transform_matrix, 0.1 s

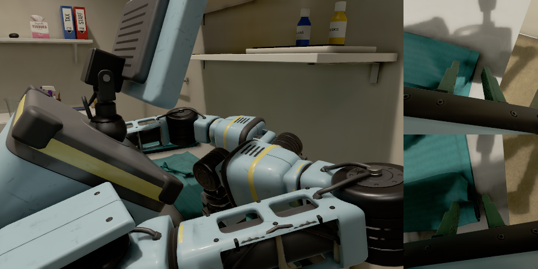R 408 -58 810, 27 11 -96, 1 -99 -11, 40. L 600 -62 815, 25 10 -96, 0 -99 -10, 39. Base. Camera 55 -538 1236, 48 83 -27, 86 -50 0
right matrix: 0.963 0.013 0.268 0.408 -0.016 -0.994 0.105 -0.058 0.268 -0.106 -0.958 0.810; gripper: 0.040
left matrix: 0.967 0.001 0.254 0.600 -0.025 -0.995 0.100 -0.062 0.252 -0.103 -0.962 0.815; gripper: 0.039
base: 0.000 0.000 0.000

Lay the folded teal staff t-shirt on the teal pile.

right matrix: 0.963 0.013 0.269 0.409 -0.016 -0.994 0.105 -0.057 0.269 -0.106 -0.957 0.801
left matrix: 0.967 0.001 0.254 0.601 -0.025 -0.995 0.099 -0.060 0.253 -0.102 -0.962 0.804
